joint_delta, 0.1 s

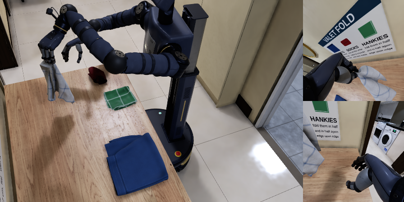R joints 37 45 -35 131 33 -81 84, 515 -141 968, 23 49 -84, 95 -31 8, 48, tips 15 15 124, 21 78 125, 4 78 125, -13 79 121, -27 81 109. L joints 114 15 -88 80 61 -108 88, 623 93 1185, 15 13 -98, -80 -56 -20, 0, tips 14 -40 124, 22 -50 125, 2 -48 125, -12 -47 121, -27 -48 109. Torso joints 654. Base. Camera 552 1165 2046, -25 -62 -74, -95 31 6

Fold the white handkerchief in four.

R501499500500500499500499t500500500m500500500r500501500l500499500 L535465453438534490537500t506468484i496520490m503509496l500500500 B500500500
